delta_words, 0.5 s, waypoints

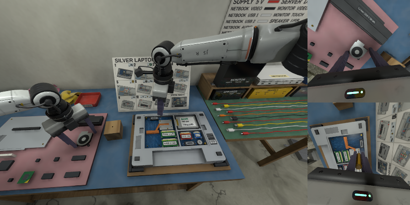R 32 393 341, 0 100 0, 22 0 98, 17. L -319 479 252, 0 100 0, 66 -1 75, 82. Base. Head 0 45. Camera 1332, 0 71 71, 100 0 0

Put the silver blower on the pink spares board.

R right 0 close 17 L up 6 near 1 close 5 B500500500
